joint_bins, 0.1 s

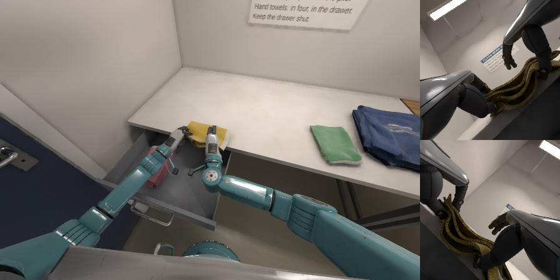R joints 43 5 -79 78 -56 -70 98, 568 36 859, 79 2 -61, 61 1 79, 72, tips 15 3 125, 21 94 126, 4 86 125. L joints 17 24 -26 86 -8 9 33, 587 146 850, 74 -37 -57, -50 26 -82, 5, tips 14 -35 124, 22 -54 127, 2 -55 127. Torso joints 299. Base. Head 5 50. Camera 148 7 1350, 64 6 -77, 9 -100 0

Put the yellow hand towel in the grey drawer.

128 128 128 128 127 128 129 177 128 130 128 128 127 128 128 126 128 128 128 128 128 128 128 128 1 128 128 128 128 128 128 128 128 128 128 128 128 128 128 128
